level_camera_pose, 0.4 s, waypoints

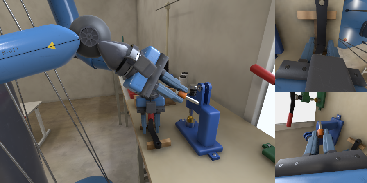R 89 139 330, 79 59 14, -49 76 -43, 16. L 34 332 464, 0 99 -14, -100 0 -1, 36. Base. Camera 358, -2 37 93, 100 4 0
R522535333579559514451576457016 L508583366500599486400500499036 B500500500

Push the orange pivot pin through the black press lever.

R522535333579559514451576457000 L508583366501599486400500498000
